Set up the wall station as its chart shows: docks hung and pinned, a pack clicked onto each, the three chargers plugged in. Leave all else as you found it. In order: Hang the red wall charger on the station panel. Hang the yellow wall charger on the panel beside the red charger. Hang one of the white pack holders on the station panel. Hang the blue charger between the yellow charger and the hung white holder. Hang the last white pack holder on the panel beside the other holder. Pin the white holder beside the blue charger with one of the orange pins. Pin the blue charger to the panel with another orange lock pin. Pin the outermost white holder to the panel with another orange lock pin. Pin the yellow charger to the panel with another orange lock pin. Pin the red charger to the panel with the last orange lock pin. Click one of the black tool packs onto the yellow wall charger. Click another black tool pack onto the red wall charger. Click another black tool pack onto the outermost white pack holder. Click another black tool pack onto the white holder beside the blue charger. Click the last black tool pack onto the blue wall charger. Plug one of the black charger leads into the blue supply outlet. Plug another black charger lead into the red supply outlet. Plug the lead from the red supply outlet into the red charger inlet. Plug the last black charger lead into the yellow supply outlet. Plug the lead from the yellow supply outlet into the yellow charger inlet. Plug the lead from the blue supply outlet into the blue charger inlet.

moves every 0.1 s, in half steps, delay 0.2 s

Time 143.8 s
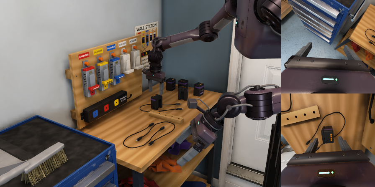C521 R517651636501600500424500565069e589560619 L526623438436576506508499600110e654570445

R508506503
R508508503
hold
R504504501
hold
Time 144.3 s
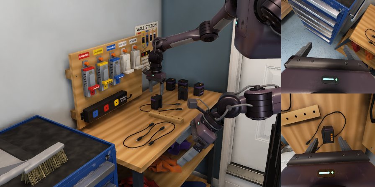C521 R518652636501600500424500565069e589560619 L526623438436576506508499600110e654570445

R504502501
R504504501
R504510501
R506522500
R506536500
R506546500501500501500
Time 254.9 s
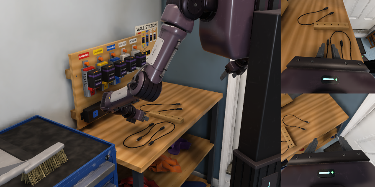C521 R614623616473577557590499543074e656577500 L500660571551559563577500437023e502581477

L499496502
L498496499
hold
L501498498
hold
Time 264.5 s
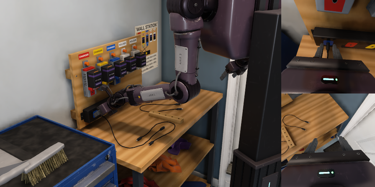C521 R614623616473577557590499543074e656577500 L439654575434560545557500582030e538590492

L502498496
hold
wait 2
L506488496
L513474490502502501500
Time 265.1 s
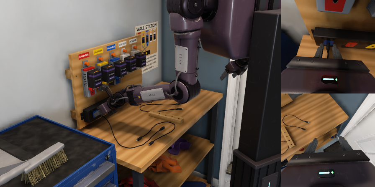C521 R614623616473577557590499543074e656577500 L439654575434560545557500582030e538590492

L524456484502504501500
L537440479503506503500
L554430479506514507500
L566426478510522508500
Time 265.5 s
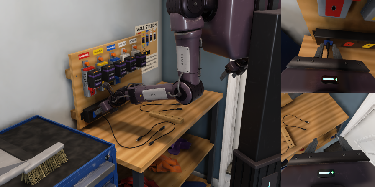C521 R614623616473577557590499543074e656577500 L442648573435560547558500581030e541590488

L573424476513526510500
L577422476515530511500
L579420477512530512500
L578420479512530512500
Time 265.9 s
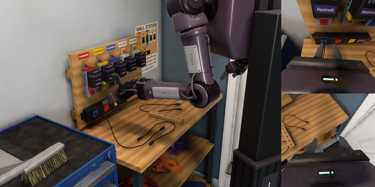C521 R614623616473577557590499543074e656577500 L455632568439553559569498572030e553587473

L574426479513528510500
L567434480513526510500
L557444483511522509500
L545456486508518506500e515472465
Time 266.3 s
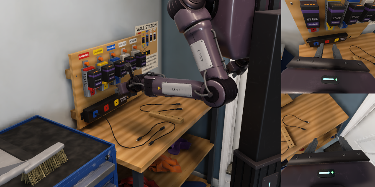C521 R614623616473577557590499543074e656577500 L472615563450542576583499556030e560578456

L530470491506512502500e510482480
L518484494504506502500e504488486
L507492499e499494491
Le499498497
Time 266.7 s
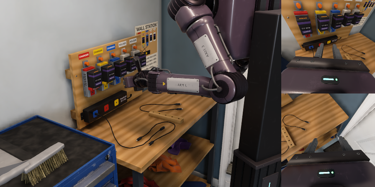C521 R614623616473577557590499543074e656577500 L482606560459535584590500544030e564572448

L501500498
hold
hold
hold
B500500502
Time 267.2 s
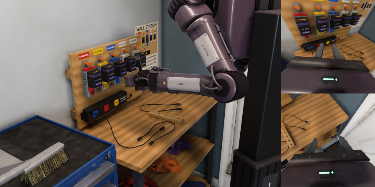C521 R614623616473577557590499543074e656577500 L483605560459534585590500544030e564571447

B499500508
B497500518
B496500528
B495499537
B494499545
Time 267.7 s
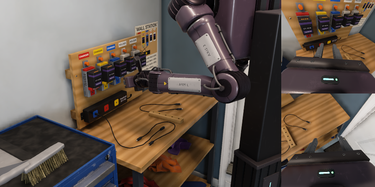C521 R611623616472577557589499546074e656577501 L481605556457534583589500546030e565571446

B493499552
B492499559
B491499565
B491499571
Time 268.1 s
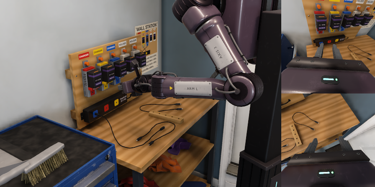C521 R596623615464577552582499557074e657577507 L476605538446534577582500557030e574571440

B490499574
B490499577
B489498579
B489498580
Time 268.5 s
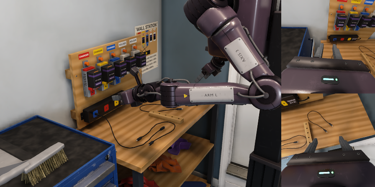C521 R573623610454577543568499573074e656577517 L472605509431534564568500574030e589571434

B489498579
B490499577
B490499574
B491499571
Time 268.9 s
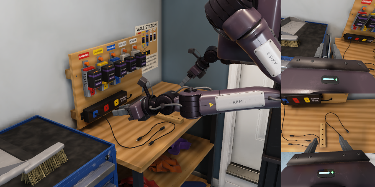C521 R549623597445577531548499588074e652577528 L476605475418534545548500588030e607571431

B491499566
B492499559
B493499553
B494499545
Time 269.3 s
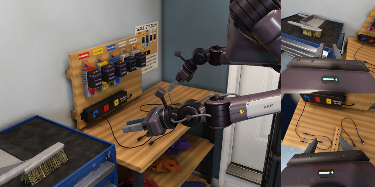C521 R531623582439577518528499596074e646577536 L486605446410534526528500596030e624571432

B495499537
B496500528
B497500519
B499500510
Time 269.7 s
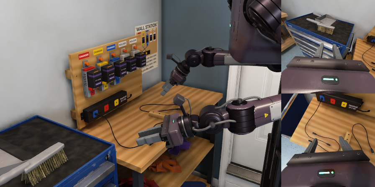C521 R521623570437577509514499599074e642577541 L496605429407534513514500599030e634571434

hold
hold
hold
hold
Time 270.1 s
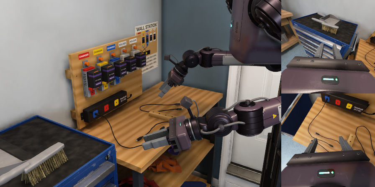C521 R519623566437577507510499600074e640577542 L499605425407534509510500600030e637571435

hold
R497504496500496502460
R493512493498490502500
R484522488497480505500
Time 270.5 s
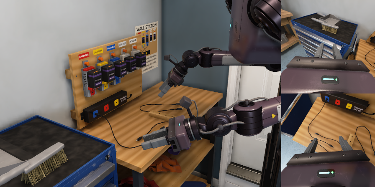C521 R519623566437577507510499599074e640577542 L499605425407534509510500600030e637571435

R476532486497472507500
R473538482497468509500
R473540480495466509500
R472540478495464509500
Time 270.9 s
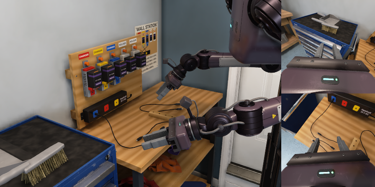C521 R515628564434575497496501600053e637579546 L499605425407534509510500600030e637571435

R472540478495464509500
R474540478495466507500
R475538480497466507500
R477538479497464509500
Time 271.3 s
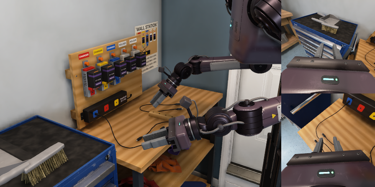C521 R509638559433570477470503595034e628583555 L499605425407534509510500600030e637571435

R477540479495464509500
R477538481495466509500
R477538481497466509500
R479536481497468507500
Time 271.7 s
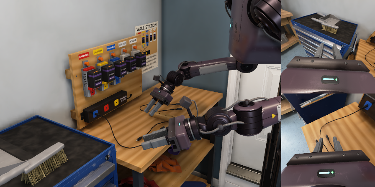C521 R503647555438565457445503583034e616585565 L499605425407534509510500600030e637571435

R483530484497472507500
R486524486499478504500
R490518489499484504500
R495510493498488502500
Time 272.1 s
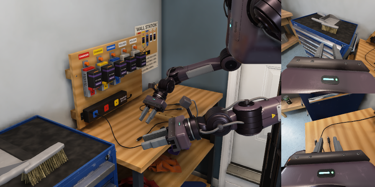C521 R498655551446560441426501568034e601585573 L499605425407534509510500600030e637571435

R499506496500494502500
R500502498
R502500498500498500500
hold
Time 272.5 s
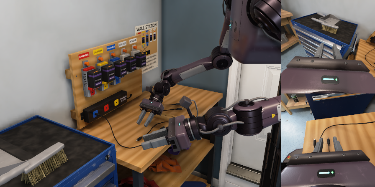C521 R496658550451559436421500561034e593583575 L499605425407534509510500600030e637571435

hold
hold
hold
R501498496
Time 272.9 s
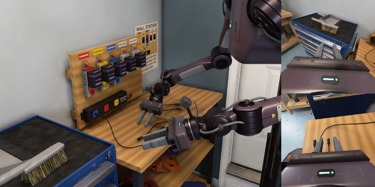C521 R496658550451559435420500560034e592583575 L499605425407534509510500600030e637571435

R503496493
R503496493
hold
hold
R499508496
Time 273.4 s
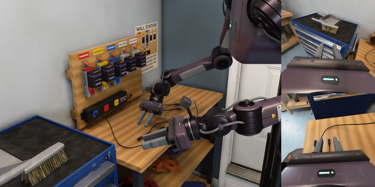C521 R496658549451559435420500560034e593584575 L499605425407534509510500600030e637571435

R497520492
R492536489
R488548488500498500500
R490550485
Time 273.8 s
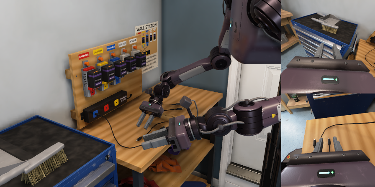C521 R495661548451559435420500560034e591584574 L499605425407534509510500600030e637571435

R492544487
R496532490
R499518492
hold
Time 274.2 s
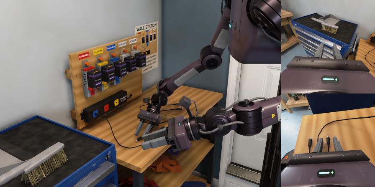C521 R492672545452558435419500559034e579582572 L499605425407534509510500600030e637571435

hold
hold
R502498500500500500466
hold
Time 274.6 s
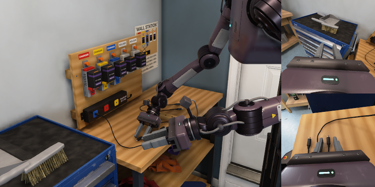C521 R492673544452559435419500559034e576581571 L499605425407534509510500600030e637571435

hold
hold
R502498500
hold
hold
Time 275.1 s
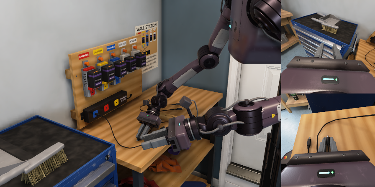C521 R492673544452559435419500559012e576581571 L499605425407534509510500600030e637571435

hold
R500482498
R500466500500502500500
R499462504500510500500
R493464509500518500500
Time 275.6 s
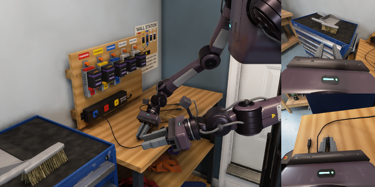C521 R492671544452559435419500559011e578582572 L499605425407534509510500600030e637571435

R488474516500526500500e551518474
R485484521500534502500e547518464
R483490523500538502500
R483490523500538500500
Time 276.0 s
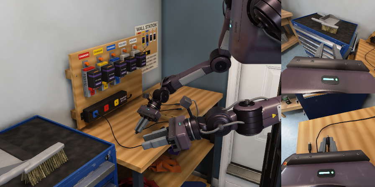C521 R490665547443559443430501571011e590585569 L499605425407534509510500600030e637571435

R485490523500536500500
R486490524500536502500
R484490527500538502500
R484490527500538500500
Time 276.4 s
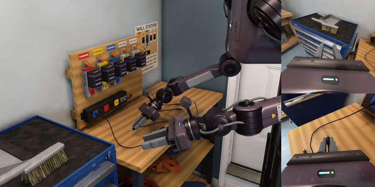C521 R486663553429559461452500588011e599588561 L499605425407534509510500600030e637571435

R482490527500536500500
R478490530502536500500
R475490534502536500500
R471490537500538500500
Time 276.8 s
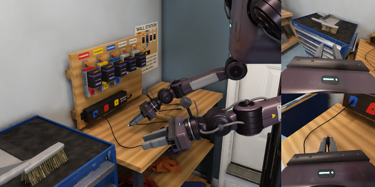C521 R482661559421559483479500598011e603589552 L499605425407534509510500600030e637571435

R468488539500538500500
R464488542500536500500
R464490544500536500500
R464490544502538500500
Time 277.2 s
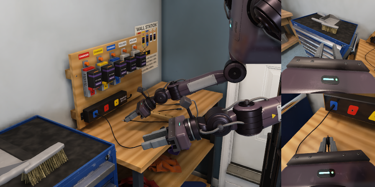C521 R475659568419559505507500600011e600590544 L499605425407534509510500600030e637571435

R464490544502538500500
R466488544500536500500
R470490539500532500500
R473490535500530500500
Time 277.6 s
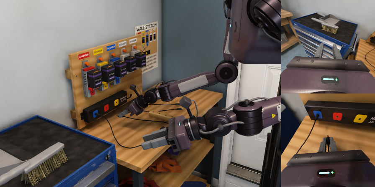C521 R466657578424559528534500594011e589589538 L499605425407534509510500600030e637571435

R478492530502526500500
R485494523502518500500
R490494514500512500500
R495494507498508500500
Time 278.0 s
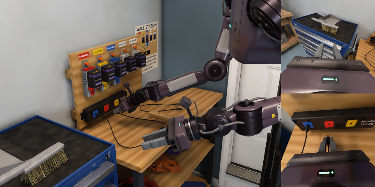C521 R461656585432559543553500585011e577586536 L499605425407534509510500600030e637571435

hold
R502500502
hold
hold
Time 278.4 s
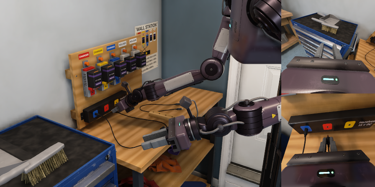C521 R459655586434559546557500582011e573585536 L499605425407534509510500600030e637571435

hold
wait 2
R500496502
hold
hold
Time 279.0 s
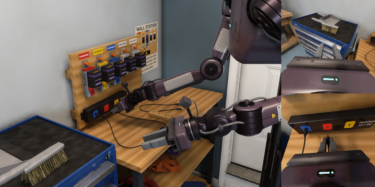C521 R459655586434559546557500582011e573585536 L499605425407534509510500600030e637571435

hold
R498498502
R493496507
R484492513
R480492515500502500500
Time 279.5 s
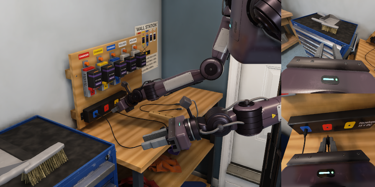C521 R459655587434559546557500582011e573585537 L499605425407534509510500600030e637571435

R480492515
R484496515
R486496512
R487496510
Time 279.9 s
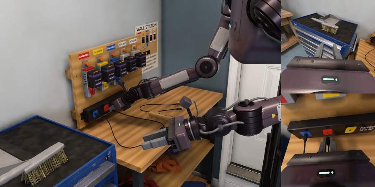C521 R454654590434559547558500582011e568583539 L499605425407534509510500600030e637571435

R487494510
R486494512
R480494515
R478494518
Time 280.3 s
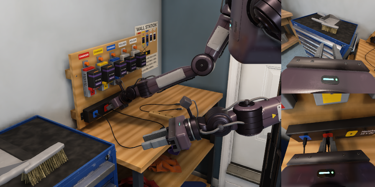C521 R452654592434559546558500582011e564581541 L499605425407534509510500600030e637571435

R480494517
hold
hold
R491494509503500504500
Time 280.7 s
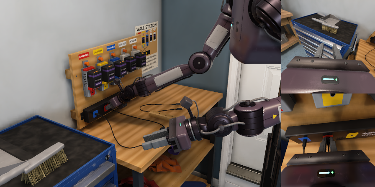C521 R450654593435561546558500582011e561580543 L499605425407534509510499600030e637571435

R497494505502500502500
R502496500
R506498497500500500500
R508498497
hold
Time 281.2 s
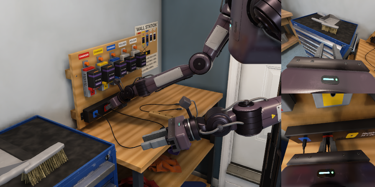C521 R450654593435560546558500582011e562581542 L498605425407535509510500600030e637571435

hold
hold
R506498497500502500519
hold
hold
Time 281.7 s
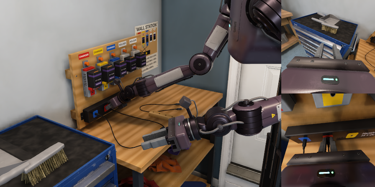C521 R450654593435560546558500582011e563581542 L499605425407534509510500600030e637571435

hold
R508498497
hold
hold
